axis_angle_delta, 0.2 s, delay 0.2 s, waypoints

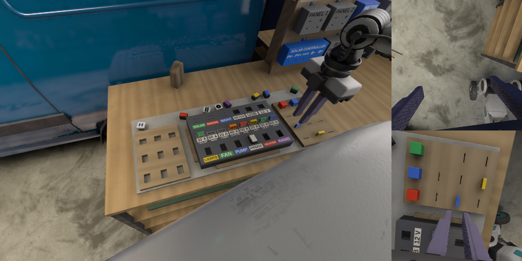R 303 -501 85, 0 0 -100, -98 21 0, 21. L 349 400 276, 0 0 -100, 20 -98 0, 128. Base. Head -28 53. Camera 135 -35 504, 53 -28 -80, -47 -88 0

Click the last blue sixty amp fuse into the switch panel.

right position: -0.2 -2.1 -2.4; rotation: -1.00 -0.04 -0.06 0.5
left position: 0.0 0.0 0.0; rotation: 0.10 -0.89 -0.45 0.3
base: 0.0 0.0 0.0
head: -0.8 -0.4
